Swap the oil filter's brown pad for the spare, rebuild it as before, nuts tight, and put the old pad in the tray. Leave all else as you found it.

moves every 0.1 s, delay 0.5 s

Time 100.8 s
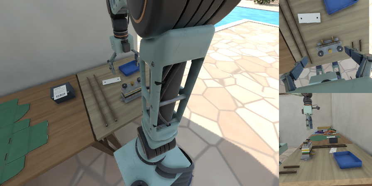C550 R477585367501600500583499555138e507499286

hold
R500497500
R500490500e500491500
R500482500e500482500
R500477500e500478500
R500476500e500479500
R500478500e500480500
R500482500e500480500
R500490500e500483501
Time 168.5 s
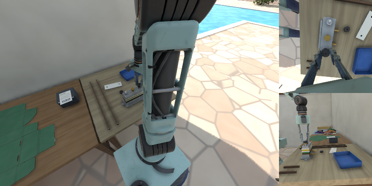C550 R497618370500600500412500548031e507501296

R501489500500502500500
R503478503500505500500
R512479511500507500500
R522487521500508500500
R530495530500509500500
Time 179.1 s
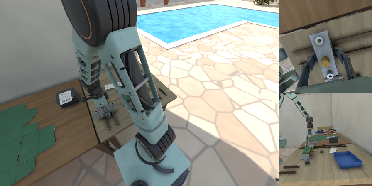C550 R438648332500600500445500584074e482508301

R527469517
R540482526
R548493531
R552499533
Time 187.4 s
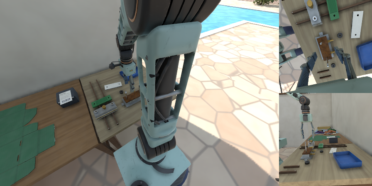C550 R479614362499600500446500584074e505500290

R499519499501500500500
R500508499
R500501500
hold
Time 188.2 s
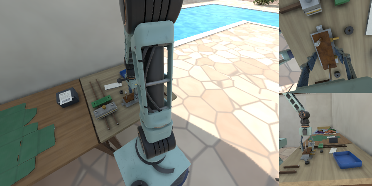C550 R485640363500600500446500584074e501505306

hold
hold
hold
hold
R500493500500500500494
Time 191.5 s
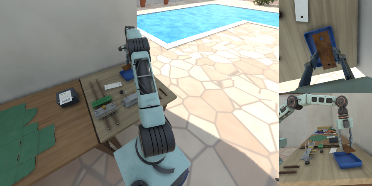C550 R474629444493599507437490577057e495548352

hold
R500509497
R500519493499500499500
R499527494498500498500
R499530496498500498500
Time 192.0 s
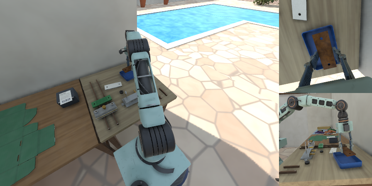C550 R474633444493599508436490576057e495549353

R500527499
R500520499
R500510500500500500500
hold
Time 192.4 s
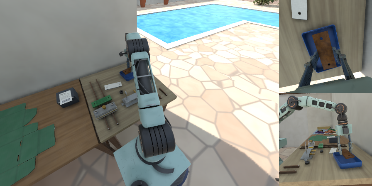C550 R474637442494600507436490576057e494549353

hold
R500501500500500500512
hold
hold
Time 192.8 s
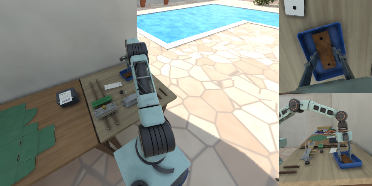C550 R474648441496600505436493576057e493554355

hold
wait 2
R500498500
R500486500500501501500
R500473500500502501500
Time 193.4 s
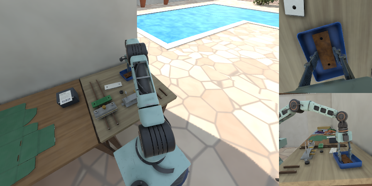C550 R474649441496600505436494576057e493555355

R498468498500503500500
R494471494500504500500
R484480483499505500500
R473491471498506499500
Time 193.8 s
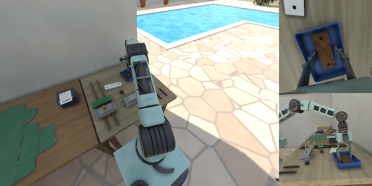C550 R474649441496600505436494576069e493555355

R462498461498508498500e475474477
R456499455498509498500e472474473
R456500453497509499500e475478473
R456503452497509499500
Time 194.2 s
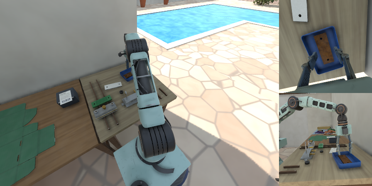C550 R473637440495600505439493579069e493548352

R459507456497509498500
R461512460498508499500
R474517472498507499500
R487517485499505500500
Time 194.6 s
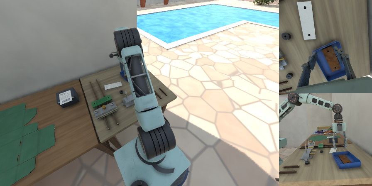C550 R460634427497600504447495585069e484536342

R494512494499503500500
hold
hold
hold
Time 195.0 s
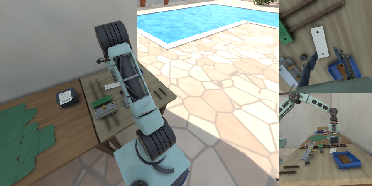C550 R440637405500600501461499592069e474530332

hold
R501509499500500500506
R501517499500499500500
R501519499
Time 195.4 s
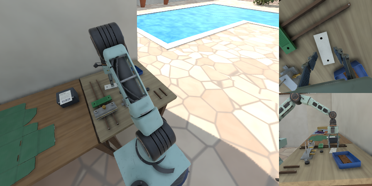C550 R436642400500600500466500594069e471532331

R501515499
R501509499
hold
hold
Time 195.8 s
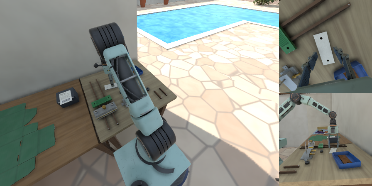C550 R436643400500600500466500594070e471532331

hold
hold
R500500500500500500477
hold
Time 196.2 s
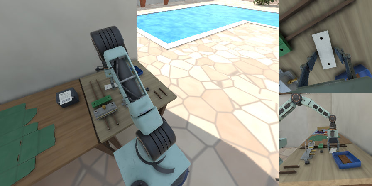C550 R436650400500600500465500594075e471534333

hold
hold
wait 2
R500492499500500500494
R501479499
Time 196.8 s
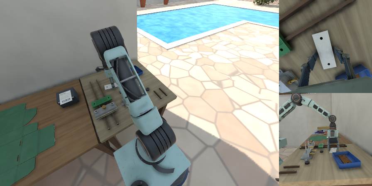C550 R436650400500600500465500594066e471534333

R506464495500498500500
R514452490500497500500
R522446483500496500500
R529447477499494500500
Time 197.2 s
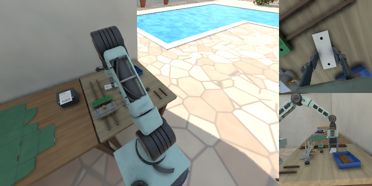C550 R436650400500600500465500594057e471534333

R535454472499493500500e526466465
R541464469499494499500
R545476465499495499500
R551490462499495499500
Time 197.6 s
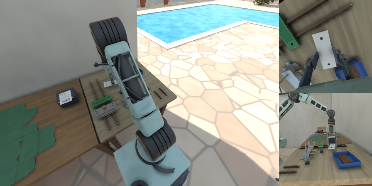C550 R438639398500600500463500593057e475526327

R551499461499495499500
R548503463499495499500
R541503469499496499500
R530503477
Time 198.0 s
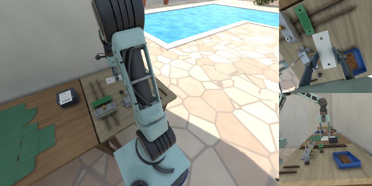C550 R452617388499600501455499589057e488510312

R518502486499499499500
R507501495500499500500
hold
hold
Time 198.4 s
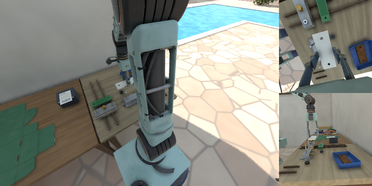C550 R476613370500600501448499585057e501502296

hold
hold
R500501500
R500503500
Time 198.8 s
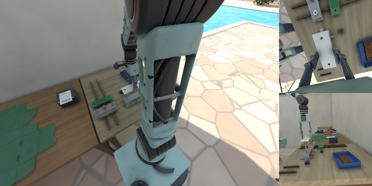C550 R485614363500600500446500584057e505500289

R500504500
R500505500
R500505500
R500505500
R500506500
